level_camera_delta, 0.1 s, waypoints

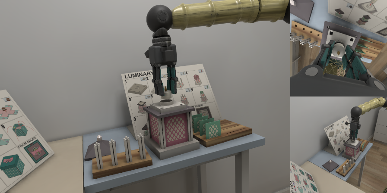R 59 121 688, 0 100 0, 93 0 36, 35. Camera 335, -2 20 98, 99 10 0

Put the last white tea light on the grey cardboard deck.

R500515500500500500496
